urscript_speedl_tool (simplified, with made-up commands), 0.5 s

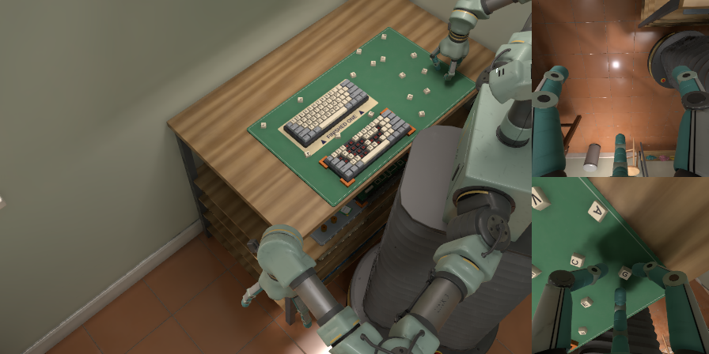R 562 1351 1281, 0 100 0, 84 0 -55, 38, tips 0 -27 146, 23 13 147, -23 13 146. L -5 1141 419, 0 100 0, 34 0 94, 142, tips 0 82 147, 71 -41 147, -71 -41 147. Base. Camera 1386, -3 84 54, 100 4 0

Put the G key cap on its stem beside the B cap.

right: speedl(in_tool([0.001, 0.000, 0.029, 0.00, 0.00, 0.02]), a=5)
right: rq_move(209)
right: set_thumb([0.000, 0.013, 0.000])
right: set_index([-0.013, -0.009, 0.000])
right: set_middle([0.012, -0.007, 0.000])
left: speedl(in_tool([0.000, 0.000, 0.000, 0.00, 0.00, 0.00]), a=5)
left: rq_move(0)
left: set_thumb([0.000, 0.000, 0.000])
left: set_index([0.000, 0.000, 0.000])
left: set_middle([0.000, 0.000, 0.000])
set_base([0.000, 0.000, 0.000])
